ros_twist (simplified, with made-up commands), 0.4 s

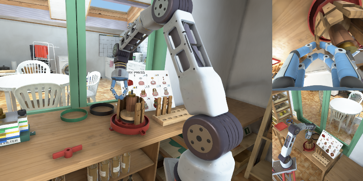R 600 -354 174, -4 40 -91, -100 -10 1, 3, tips 19 -9 146, 18 11 147, -18 6 145, -18 -5 146. Camera 498 414 437, 2 -96 -28, -100 -4 7

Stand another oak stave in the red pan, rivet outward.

twist: {linear: {x: 0.000, y: 0.000, z: -0.030}, angular: {x: 0.00, y: 0.00, z: 0.00}}
gripper: {position: 0.005}
thumb: {thumb_x: 0.000, thumb_y: -0.035, thumb_z: 0.015}
index: {index_x: 0.000, index_y: 0.051, index_z: 0.022}
middle: {middle_x: 0.000, middle_y: 0.041, middle_z: 0.019}
ring: {ring_x: 0.000, ring_y: -0.043, ring_z: 0.021}
